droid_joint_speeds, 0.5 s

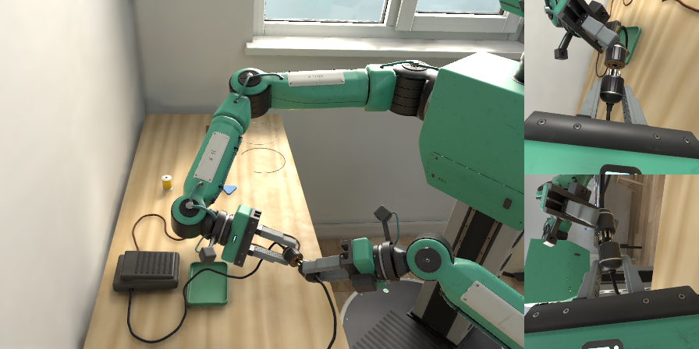R joints 86 42 -107 75 -11 89 -37, 565 -167 150, -58 78 -22, 36 1 -93, 31. L joints 61 27 -72 116 -143 49 -36, 571 -91 160, 50 -73 -47, -52 18 -84, 31. Torso joints 568. Camera 1026 231 756, -57 -59 -57, -75 66 5

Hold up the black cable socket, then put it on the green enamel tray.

[0.00, 0.00, 0.00, 0.00, 0.00, 0.00, 0.00, 0.99, -0.02, -0.03, 0.00, -0.01, -0.08, 0.01, 0.02, 1.00, 0.000]
